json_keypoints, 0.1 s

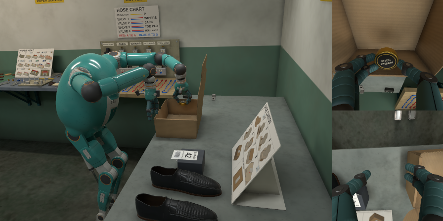R 466 -272 185, -1 0 -100, 0 100 0, 72, tips 0 -45 146, 12 44 147, -12 44 147. L 555 125 117, -2 27 -96, -100 -1 2, 39, tips 0 27 145, 12 -32 146, -12 -27 146. Base. Camera 867 -1546 735, -23 90 -37, 97 23 -6
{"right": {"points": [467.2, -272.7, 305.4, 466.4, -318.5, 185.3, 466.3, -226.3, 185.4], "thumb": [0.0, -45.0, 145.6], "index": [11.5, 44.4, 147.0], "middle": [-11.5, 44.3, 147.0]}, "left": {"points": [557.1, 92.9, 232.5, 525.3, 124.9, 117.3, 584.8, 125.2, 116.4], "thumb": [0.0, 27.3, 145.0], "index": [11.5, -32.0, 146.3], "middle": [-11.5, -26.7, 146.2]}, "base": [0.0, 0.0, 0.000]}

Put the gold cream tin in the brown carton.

{"right": {"points": [467.1, -272.3, 305.8, 466.4, -318.1, 185.7, 466.2, -225.9, 185.9], "thumb": [0.0, -45.5, 145.6], "index": [11.5, 44.0, 147.0], "middle": [-11.5, 44.5, 147.0]}, "left": {"points": [555.9, 92.0, 181.3, 532.2, 123.1, 65.7, 577.1, 123.6, 65.3], "thumb": [0.0, 11.2, 140.0], "index": [11.5, -19.5, 143.4], "middle": [-11.5, -13.5, 142.6]}}
